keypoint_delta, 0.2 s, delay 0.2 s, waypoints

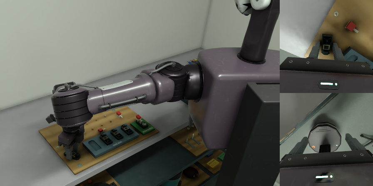R 366 846 1119, 0 100 0, 99 0 15, 110. L -195 860 888, 0 100 0, 37 0 93, 37. Base. Camera 888, 4 53 85, 100 -8 0

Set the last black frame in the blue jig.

R500500500499500500499500500 L500500500496500489505500512 B500500500
